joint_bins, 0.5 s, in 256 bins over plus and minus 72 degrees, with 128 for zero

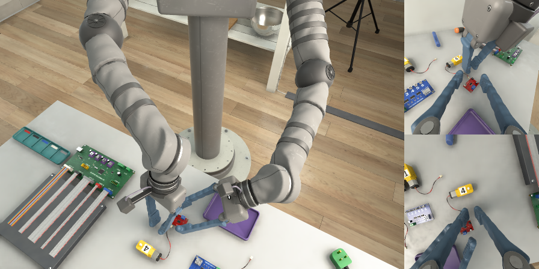R joints 79 1 -96 42 -134 88 52, 716 -52 31, 22 -13 -97, -53 -85 0, 14. L joints 50 17 -48 52 -93 65 -94, 696 2 41, 22 -86 -45, -97 -25 0, 45. Camera 957 89 724, -61 -8 -79, -11 99 -1

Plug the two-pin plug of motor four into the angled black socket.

128 128 128 128 128 128 128 29 134 121 126 107 133 140 105 92
